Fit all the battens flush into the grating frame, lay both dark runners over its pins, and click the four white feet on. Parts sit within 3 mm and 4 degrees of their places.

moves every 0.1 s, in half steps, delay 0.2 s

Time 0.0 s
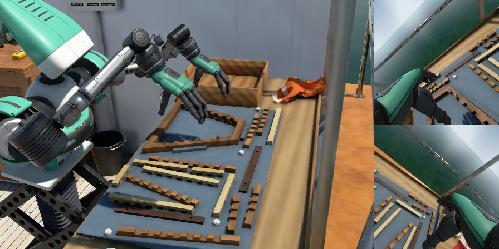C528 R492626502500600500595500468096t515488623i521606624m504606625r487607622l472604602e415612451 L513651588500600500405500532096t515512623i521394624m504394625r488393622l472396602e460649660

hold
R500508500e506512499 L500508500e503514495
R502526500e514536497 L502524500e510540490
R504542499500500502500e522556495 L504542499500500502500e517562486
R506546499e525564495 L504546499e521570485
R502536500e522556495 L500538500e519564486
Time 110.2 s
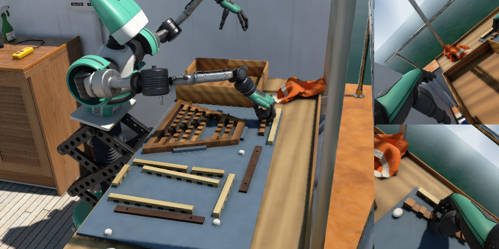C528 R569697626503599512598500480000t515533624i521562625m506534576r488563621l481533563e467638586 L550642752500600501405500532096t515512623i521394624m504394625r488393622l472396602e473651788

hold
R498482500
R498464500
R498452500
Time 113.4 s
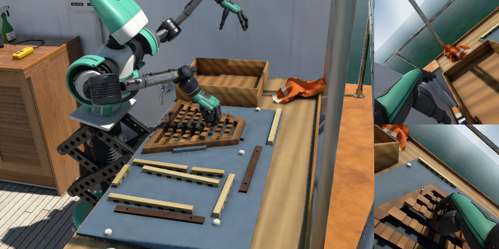C528 R515692613498600509597504474000t515534625i520563625m506534576r487563622l481533563e432628554 L550642752500600501405500532096t515512623i521394624m504394625r488393622l472396602e472651788

hold
R498500502
R498502498
hold
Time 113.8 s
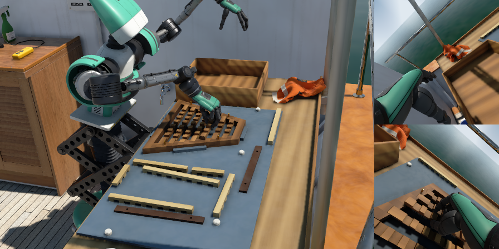C528 R515692614498600509596504474000t515534625i520563625m506534576r487563622l481533563e432628555 L550642752500600501405500532096t515512623i521394624m504394625r488393622l472396602e472651788

R498502498
R500502500
hold
hold
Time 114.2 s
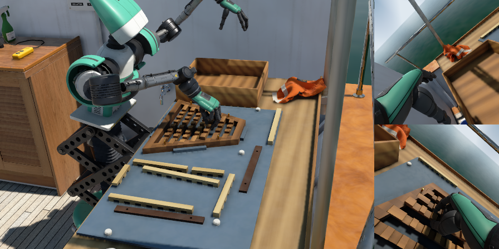C528 R515693613498600509597504474000t515534625i520563625m506534576r487563622l481533563e432629554 L550642752500600501405500532096t515512623i521394624m504394625r488393622l472396602e472651788

hold
R500504502
R500508502502500500500
hold
R498500500
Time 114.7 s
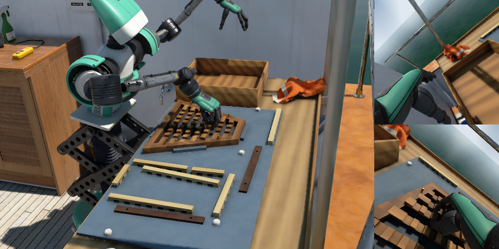C528 R515694614498600509596504474000t515534625i520563625m506534576r487563622l481533563e432629554 L549642752500600501405500532096t515512623i521394624m504394625r488393622l472396602e472651788

hold
hold
Rt501495500i500506500r500506500
Rt501491500i500511500r500511500
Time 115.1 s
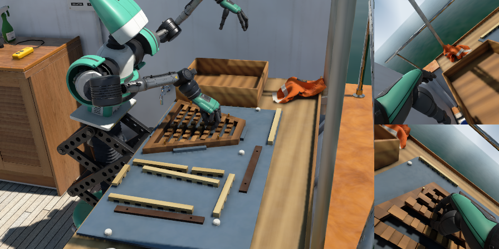C528 R515694614498600510596504474000t515534625i520563625m506534576r487563622l481533563e432629554 L550642752500600501405500532096t515512623i521394624m504394625r488393622l472396602e472651788

Rt501489499i499511499
Rt500496500i500505500r500503500
Rt499499501i500499501r500500501
Rt499501502i501495502r500498501
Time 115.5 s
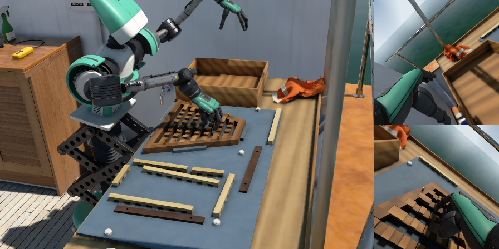C528 R515694614498600510596504474010t516528623i520572624m506534576r487570622l481533563e432629554 L549642752500600501405500532096t515512623i521394624m504394625r488393622l472396602e472651788

Rt498503502i501492501r500496501
Rt498504501i501496500r500497500
Rt499504500i500500499r500499499
Rt501501499i500503499r500501499
